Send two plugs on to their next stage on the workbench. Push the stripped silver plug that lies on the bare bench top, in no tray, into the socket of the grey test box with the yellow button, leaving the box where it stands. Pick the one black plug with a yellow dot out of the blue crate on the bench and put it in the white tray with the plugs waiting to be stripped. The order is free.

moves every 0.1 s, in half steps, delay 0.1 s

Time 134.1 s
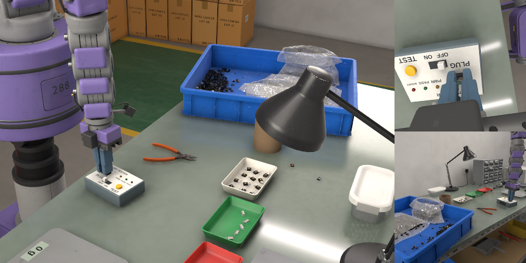C529 R445683532503600497420505560009e439561527

R493500494499498498500
R493500492
R493502494497498497500
R494502496496498495500
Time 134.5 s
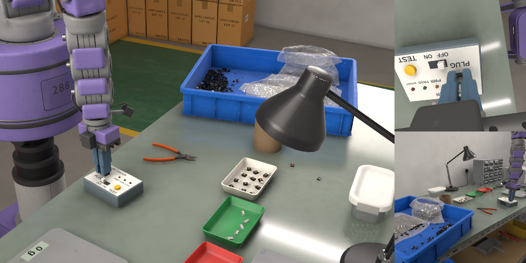C529 R444683531504600497420504560009e438561526

R497502497494500491500
R497502499492500490500
R497502499491500488500
R499502498492500486500
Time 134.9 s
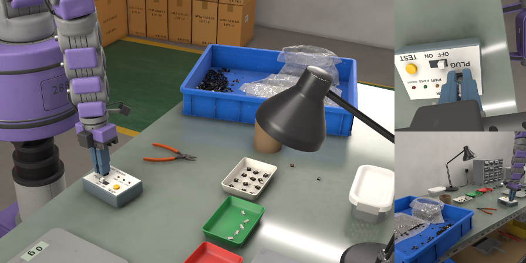C529 R443683531509599492420512559009e433562524

R499502498492500486500
R498502501490500487500
R500502500491500488500
R500504500494500490500
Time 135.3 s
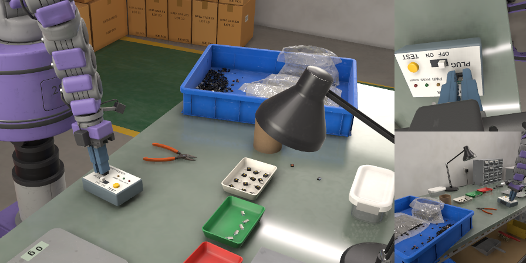C529 R443683531518597486422522558009e422565521

R501504497494500490500
hold
hold
hold
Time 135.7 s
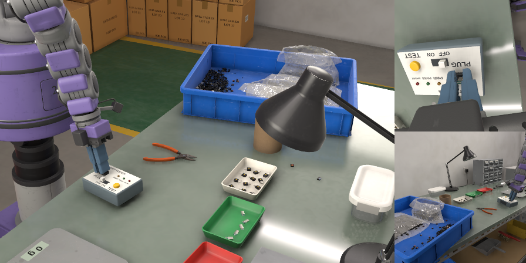C529 R443683531521596484423527557009e416568520

hold
R499504498503500501500
R499504498507500508500
R499504498507500512500
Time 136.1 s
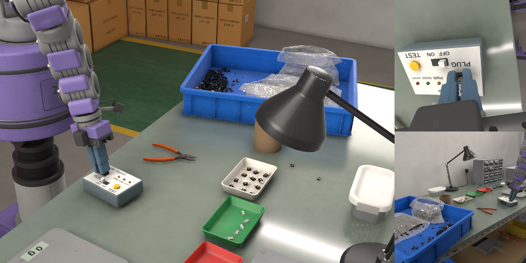C529 R443683531519597486422524558009e418567520

R500500496506500509510
R500500496503502503509
hold
R498500501500500500500
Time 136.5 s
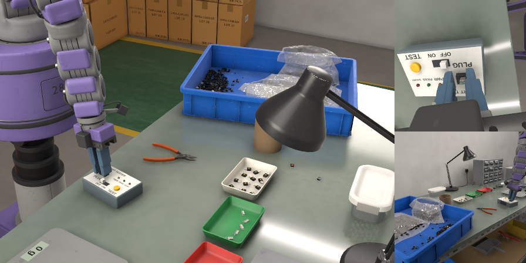C529 R443683530513599490421516559018e426564522

hold
R498498501505500507500
R496496501509500512500
R500496500506500509500
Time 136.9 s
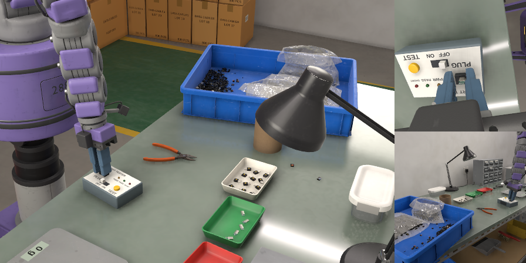C529 R443683531510599493420512559018e429563523

hold
hold
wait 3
R497500497
hold
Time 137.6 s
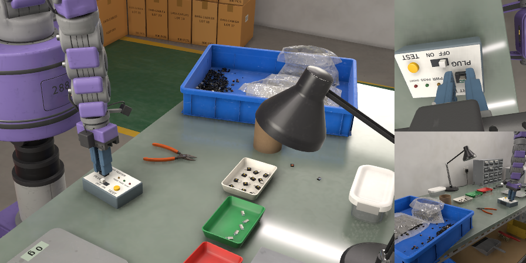C529 R444683531507600494420509560018e434561525

hold
R497498499
hold
R497500499500498500506
R496500501501486502500
R495498504501470502500
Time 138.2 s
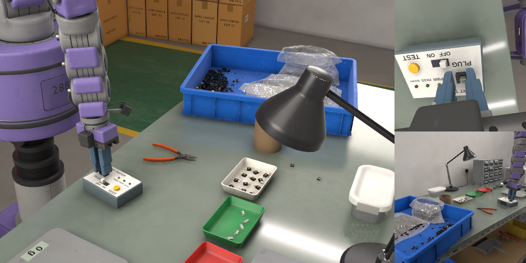C529 R444683530507600494420509559023e434561525

R497496503501450502500
R496498501500432504500
R496498501500420504500
R496498501500412504500
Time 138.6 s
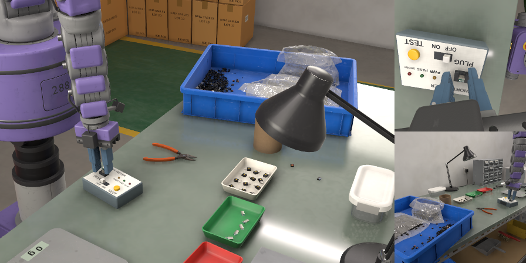C529 R443682531506600496404507527024e437560526

R497500499500410504500
R497500499500410506500
R496500501500416506500
R496502501500426504500
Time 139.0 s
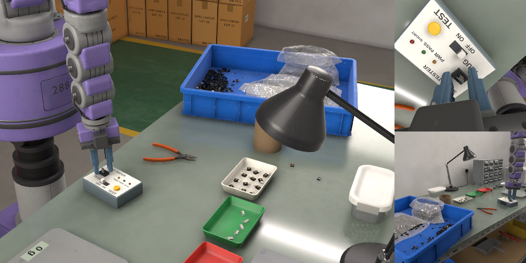C529 R443682531503600500409503459024e440560528

R497502499499444503500
R497500499499462503500
R497500499500480500500
R499500498
